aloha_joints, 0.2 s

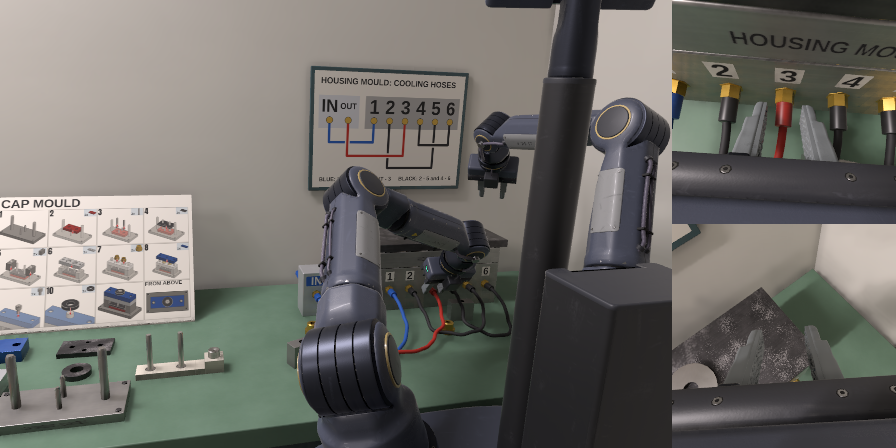R joints -3 23 6 75 120 -57 59, 629 -335 289, 58 -41 -71, -57 -82 0, 38. L joints -26 69 34 74 83 -64 94, 578 -170 64, 68 -1 -73, -1 -100 0, 31. Torso joints 528. Base. Camera -525 389 526, 93 -26 -25, -26 -97 4
[-0.451, 1.205, 0.598, 1.290, 1.446, -1.115, 1.632, 0.28, -0.051, 0.402, 0.104, 1.311, 2.099, -0.995, 1.027, 0.35, 0.528, 0.000, 0.000, 0.000]

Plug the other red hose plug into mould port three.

[-0.463, 1.169, 0.613, 1.320, 1.468, -1.142, 1.636, 0.28, -0.052, 0.402, 0.105, 1.312, 2.099, -0.995, 1.027, 0.35, 0.528, 0.000, 0.000, 0.000]
